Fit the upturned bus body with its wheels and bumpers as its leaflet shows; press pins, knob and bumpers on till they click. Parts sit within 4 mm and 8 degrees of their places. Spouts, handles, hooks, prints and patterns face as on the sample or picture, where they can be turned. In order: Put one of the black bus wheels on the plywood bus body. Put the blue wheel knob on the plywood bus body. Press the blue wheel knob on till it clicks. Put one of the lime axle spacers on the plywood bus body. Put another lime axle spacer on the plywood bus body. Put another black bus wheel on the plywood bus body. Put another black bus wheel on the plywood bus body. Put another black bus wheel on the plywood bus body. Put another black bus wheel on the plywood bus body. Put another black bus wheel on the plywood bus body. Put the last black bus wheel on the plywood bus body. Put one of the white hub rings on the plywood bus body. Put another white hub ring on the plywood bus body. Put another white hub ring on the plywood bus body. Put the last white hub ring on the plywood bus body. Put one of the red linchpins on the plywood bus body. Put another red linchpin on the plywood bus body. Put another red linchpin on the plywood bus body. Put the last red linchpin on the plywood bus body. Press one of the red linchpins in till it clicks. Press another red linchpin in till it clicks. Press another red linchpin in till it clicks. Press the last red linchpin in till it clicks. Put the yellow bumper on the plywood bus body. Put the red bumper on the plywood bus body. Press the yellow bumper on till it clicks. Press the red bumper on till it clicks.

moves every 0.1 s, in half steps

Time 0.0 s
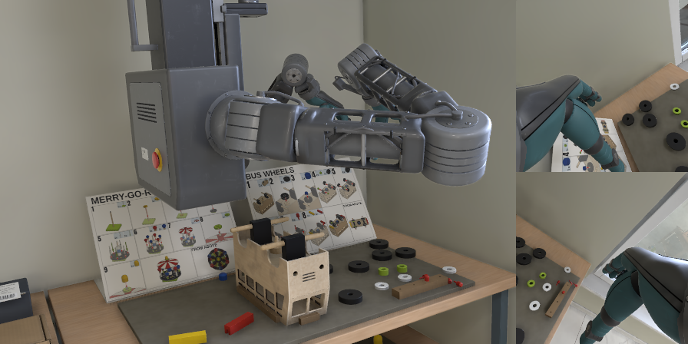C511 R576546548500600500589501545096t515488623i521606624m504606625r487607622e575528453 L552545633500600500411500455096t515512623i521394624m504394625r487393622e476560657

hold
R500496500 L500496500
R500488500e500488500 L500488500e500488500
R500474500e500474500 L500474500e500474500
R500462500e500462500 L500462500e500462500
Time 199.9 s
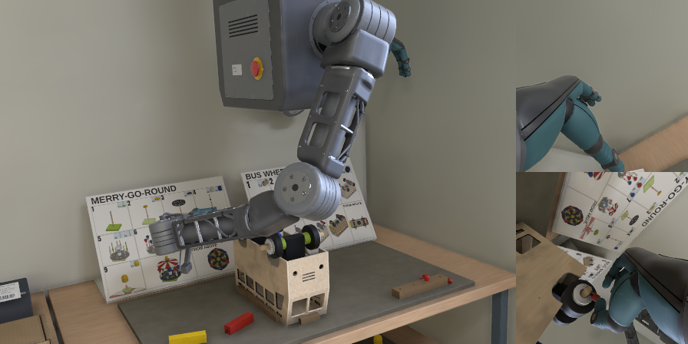C511 R477588574589505545454506589010t517529606i518565608m507543574r490540566e521552492 L602504660500600500411499455096t515512623i521394624m504394625r487393622e526519684

R523458483494502517500
R572468492493502519500
R605482500493504521500
R613488502493504521500
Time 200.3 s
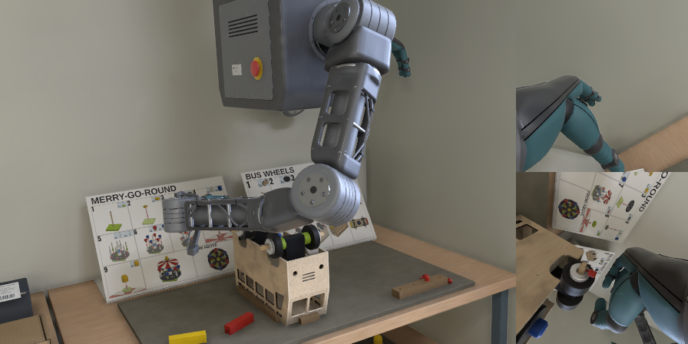C511 R488582571588519543455504589010t517529606i518565608m507543574r490540566e531553481 L602504660500600500411500455096t515512623i521394624m504394625r487393622e526519684

R613492502492504523500e586498454
R613494502492504525500e585492458
R615494502491506527500e583486457
R613496502491506529500e579480458
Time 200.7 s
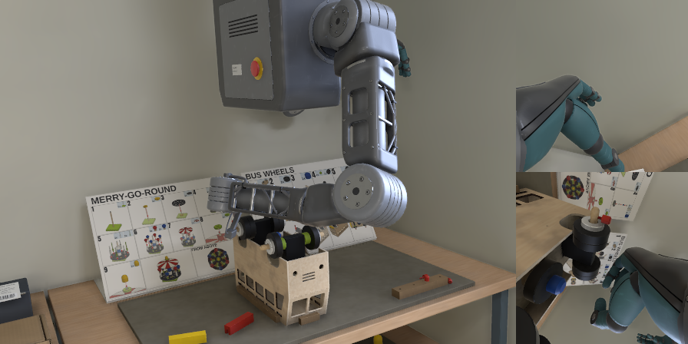C511 R511581572584537539457502590010t517529606i518565608m507543574r490540566e549551472 L603504660500600500411500455096t515512623i521394624m504394625r487393622e526519684

R614500500491506529500e578476460
R614502500491506529500e577470464
R613506502491506529500
R613512504491504529500
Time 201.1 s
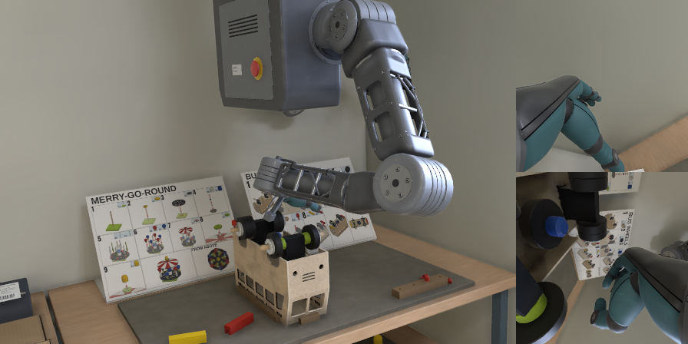C511 R534582571576556532461500592010t517529606i518565608m507543574r490540566e565545464 L602504660500600500411500455096t515512623i521394624m504394625r487393622e526519684

R613518502488504530500
R611524501488506530500
R607530502490506531500e577458489
R605538502491506529500
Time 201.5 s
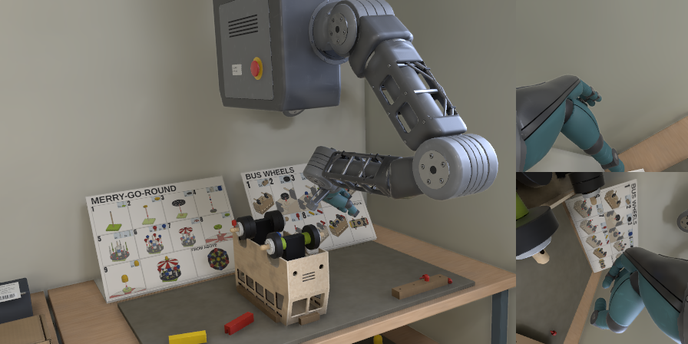C511 R556588572563573525464499593010t517529606i518565608m507543574r490540566e580537460 L602504660500600500411500455096t515512623i521394624m504394625r487393622e526519684

R605546502489504528500
R599554500489504528500
R595562501491504529500
R591568500491506529500
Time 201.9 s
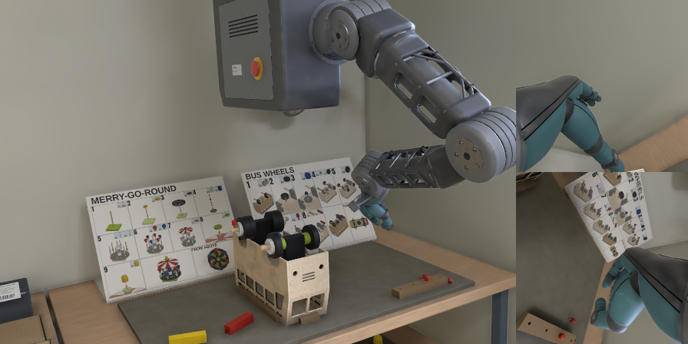C511 R576599572548586518467499594010t517529606i518565608m507543574r490540566e592529460 L602504660500600500411500455096t515512623i521394624m504394625r487393622e526519684

R588572502491506527500
R584574503492504525500
R580578502492504523500
R576582501493504521500e546494547
